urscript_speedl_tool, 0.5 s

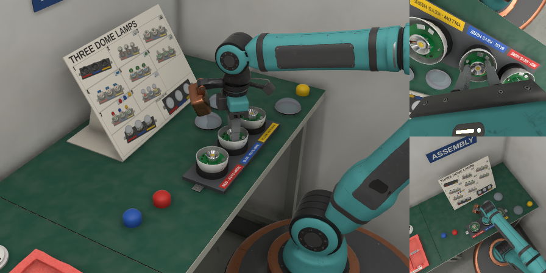R 75 752 1115, 0 100 0, 16 0 -99, 32. Camera 1612, 0 57 82, 100 0 0

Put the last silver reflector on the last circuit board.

speedl(in_tool([0.000, 0.000, 0.001, 0.00, 0.00, 0.00]), a=5)
rq_move(145)
